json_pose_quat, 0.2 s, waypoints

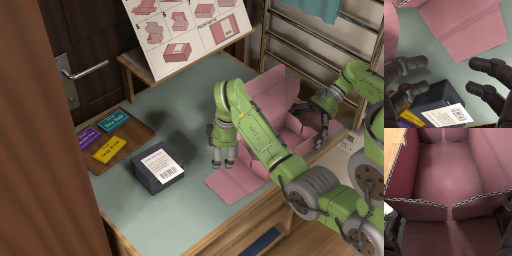R 519 -124 35, 5 87 -50, 100 -6 0, 126, tips 18 -80 139, 18 74 143, -18 75 143, -18 -71 146. L 562 176 106, 16 1 -99, -83 54 -13, 48, tips 18 32 133, 18 -32 134, -18 -33 134, -18 32 134. Base. Camera -138 783 1140, 57 -42 -71, -62 -78 -4
{"right": {"position": [0.519, -0.124, 0.035], "rotation": [0.345, -0.631, -0.593, -0.364], "gripper": 0.126, "thumb": [0.018, -0.080, 0.139], "index": [0.018, 0.074, 0.143], "middle": [-0.018, 0.075, 0.143], "ring": [-0.018, -0.071, 0.146]}, "left": {"position": [0.562, 0.176, 0.106], "rotation": [0.074, -0.477, 0.875, -0.035], "gripper": 0.048, "thumb": [0.018, 0.032, 0.133], "index": [0.018, -0.032, 0.134], "middle": [-0.018, -0.033, 0.134], "ring": [-0.018, 0.032, 0.134]}, "base": [0.000, 0.000, 0.000]}

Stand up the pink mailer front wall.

{"right": {"position": [0.518, -0.124, 0.031], "rotation": [0.345, -0.626, -0.599, -0.361], "gripper": 0.123, "thumb": [0.018, -0.081, 0.139], "index": [0.018, 0.062, 0.148], "middle": [-0.018, 0.056, 0.148], "ring": [-0.018, -0.044, 0.151]}, "left": {"position": [0.545, 0.208, 0.074], "rotation": [0.036, -0.621, 0.783, 0.001], "gripper": 0.077, "thumb": [0.018, 0.048, 0.146], "index": [0.018, -0.051, 0.147], "middle": [-0.018, -0.052, 0.146], "ring": [-0.018, 0.050, 0.146]}}
